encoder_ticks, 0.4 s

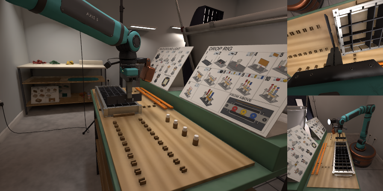R joints -22 -1 106 -2 73 33, 606 218 114, 4 -1 -100, 17 98 0, 2. Camera 314 -360 299, 52 81 -27, 85 -53 5
1794,2037,3250,2031,2883,2421,2

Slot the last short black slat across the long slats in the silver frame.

1710,2098,3195,2028,2872,2506,0
